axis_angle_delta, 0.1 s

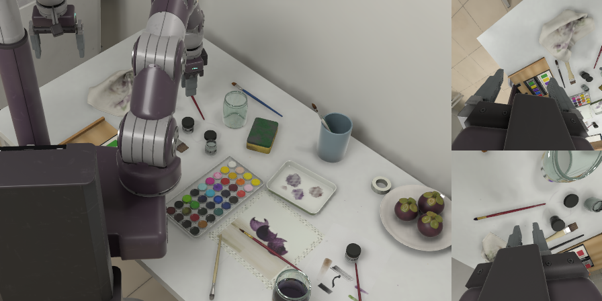R 507 -292 82, -1 0 -100, -96 -26 0, 26. L 477 26 242, 0 0 -100, 0 -100 0, 94. Base. Camera -890 -219 1385, 66 -9 -74, -8 -100 4

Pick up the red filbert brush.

right position: 2.3 -0.1 -0.6; rotation: -0.01 -0.01 -1.00 28.1
left position: 0.0 0.0 0.0
base: 0.0 0.0 0.0
